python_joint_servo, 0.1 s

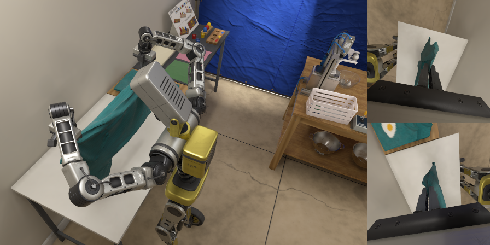R joints 147 56 -111 96 -61 108 -50, 387 -298 505, 13 0 -99, -99 1 -13, 4. L joints 146 55 -111 96 -61 107 130, 391 290 505, 13 0 -99, 99 -1 13, 5. Torso joints 485. Base. Camera -274 738 1385, 25 -64 -73, -91 -41 4
right.servo_j([2.560, 0.977, -1.933, 1.679, -1.064, 1.885, -0.868])
right.gripper.move(0.004)
left.servo_j([2.553, 0.955, -1.933, 1.677, -1.058, 1.867, 2.271])
left.gripper.move(0.005)
torso.move(0.485)
base.move(0.000, 0.000, 0.000)

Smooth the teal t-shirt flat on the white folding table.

right.servo_j([2.595, 0.975, -1.911, 1.678, -1.049, 1.923, -0.855])
right.gripper.move(0.000)
left.servo_j([2.598, 0.957, -1.923, 1.678, -1.040, 1.896, 2.281])
left.gripper.move(0.000)
